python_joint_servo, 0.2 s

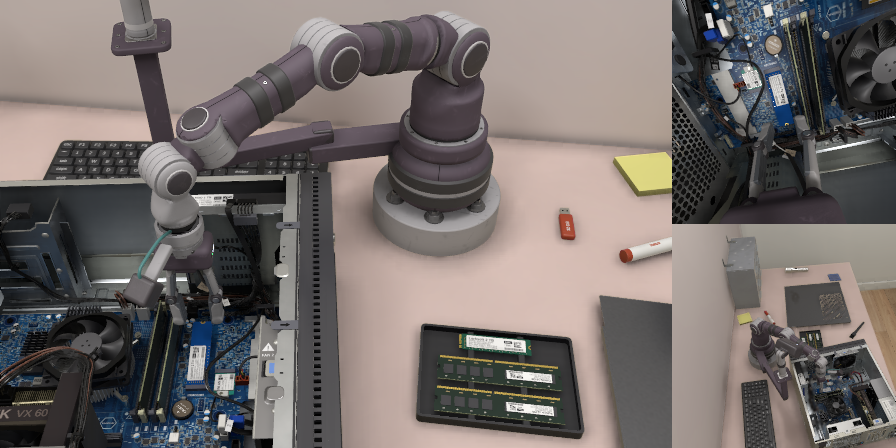R joints 61 66 1 46 3 68 126, 179 -321 70, 0 0 -100, -15 -99 0, 27. Camera 699 -255 649, -73 12 -67, 17 98 -1
arm.servo_j([1.064, 1.151, 0.020, 0.806, 0.044, 1.183, 2.195])
arm.gripper.move(0.027)

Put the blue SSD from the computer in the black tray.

arm.servo_j([1.064, 1.187, 0.021, 0.806, 0.046, 1.147, 2.193])
